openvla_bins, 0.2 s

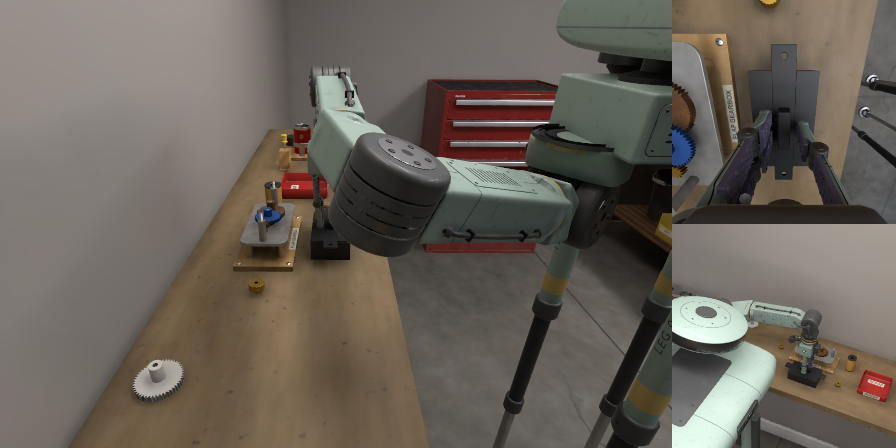R -10 -18 778, 0 89 46, 100 0 0, 28. Base. Camera 406, 1 -89 -46

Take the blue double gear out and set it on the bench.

122 111 119 128 128 128 60 128 128 128
